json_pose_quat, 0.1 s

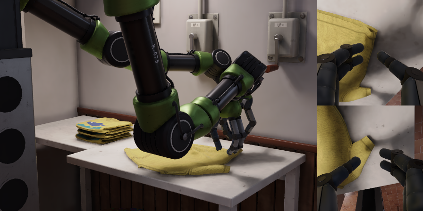R 527 -176 78, 0 0 -100, -17 -98 0, 32, tips 0 -25 145, 12 24 147, -12 24 147. L 705 -111 67, 0 0 -100, 31 -95 0, 22, tips 0 20 145, 12 -19 147, -12 -19 146. Base. Camera -561 -830 431, 76 62 -18, 63 -77 -1
{"right": {"position": [0.527, -0.176, 0.078], "rotation": [0.000, -0.996, 0.088, 0.001], "gripper": 0.032, "thumb": [0.000, -0.025, 0.145], "index": [0.012, 0.024, 0.147], "middle": [-0.012, 0.024, 0.147]}, "left": {"position": [0.705, -0.111, 0.067], "rotation": [0.000, -0.988, -0.155, 0.000], "gripper": 0.022, "thumb": [0.000, 0.020, 0.145], "index": [0.012, -0.019, 0.147], "middle": [-0.012, -0.019, 0.146]}, "base": [0.000, 0.000, 0.000]}

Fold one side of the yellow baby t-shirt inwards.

{"right": {"position": [0.527, -0.176, 0.047]}, "left": {"position": [0.706, -0.111, 0.037], "index": [0.012, -0.019, 0.146], "middle": [-0.012, -0.019, 0.147]}}
